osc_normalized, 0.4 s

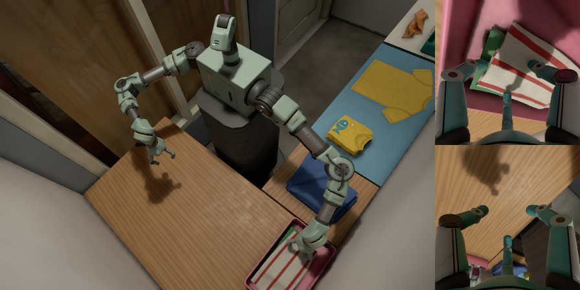R 468 -113 1049, 0 1 -100, -100 -8 0, 74, tips 0 -45 147, 39 22 147, -39 23 147. L 331 631 834, 12 -5 -99, 46 89 1, 79, tips 0 47 146, 41 -23 146, -41 -24 147. Base. Camera 554 605 2204, -23 -42 -88, -68 72 -16

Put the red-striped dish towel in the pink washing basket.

[0.000, 0.000, 0.000, 0.000, 0.000, 0.000, -0.04, 0.000, 0.000, 0.000, 0.000, 0.000, 0.000, 0.000, 0.000, 0.000, -0.005, 0.001, 0.060, 0.004, -0.015, 0.000, -0.11, 0.000, 0.000, 0.000, 0.000, 0.000, 0.000, 0.000, 0.000, 0.000, 0.000, 0.000, 0.000]
